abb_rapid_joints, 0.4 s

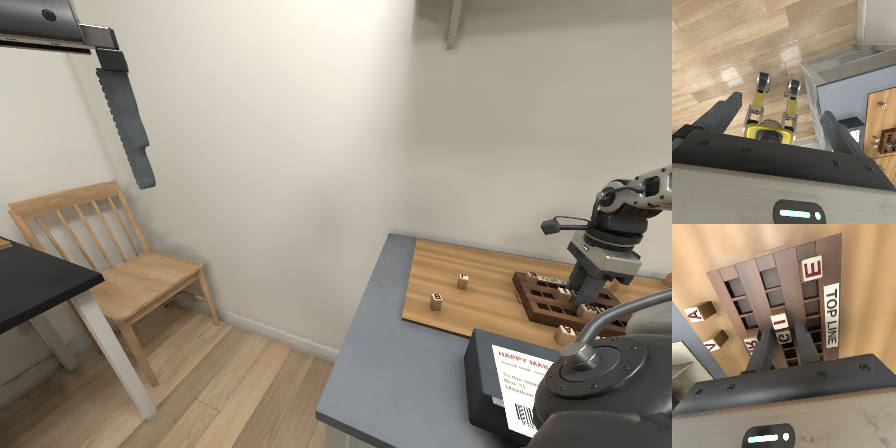R joints 29 128 -80 82 -44 59 -86, 104 -685 52, 0 0 -100, 50 -87 0, 31. L joints 128 10 -76 77 -55 115 -100, 341 5 356, 0 0 -100, 0 -100 0, 110. Torso joints 312. Base. Camera 112 -57 397, 71 -56 -43, -62 -78 0
T_ROB_R: MoveAbsJ [28.7,128.5,-79.6,82.5,-44.0,59.2,-85.7], vmax, fine, tool0;
T_ROB_R: g_MoveTo 30.8;
T_ROB_L: MoveAbsJ [127.8,9.9,-75.7,76.9,-54.8,115.2,-99.9], vmax, fine, tool0;
T_ROB_L: g_MoveTo 110.0;
Set_torso [311.8];
Set_base [0.0,0.0,0.0];

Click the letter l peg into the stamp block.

T_ROB_R: MoveAbsJ [28.7,128.7,-79.4,82.4,-44.0,59.6,-85.8], vmax, fine, tool0;
T_ROB_R: g_MoveTo 27.9;
